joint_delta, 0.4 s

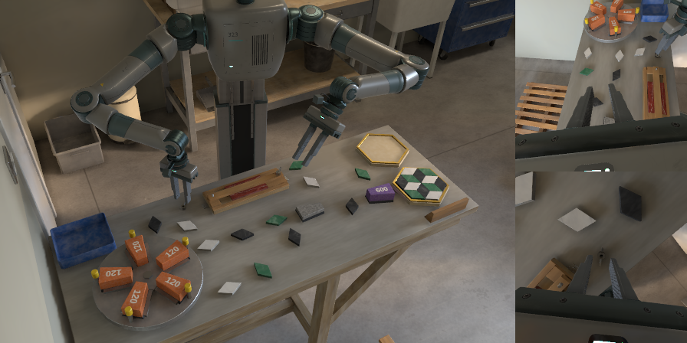R joints 56 57 -80 120 -115 83 99, 472 -302 910, 0 0 -100, -60 -80 0, 36. L joints 77 48 -74 119 -102 60 12, 611 95 1162, 33 -56 -76, -86 -52 1, 32. Torso joints 849. Base. Camera 1793 -266 2235, -72 13 -68, 17 99 1

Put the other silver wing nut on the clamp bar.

R480494493481480480493500 B500500500
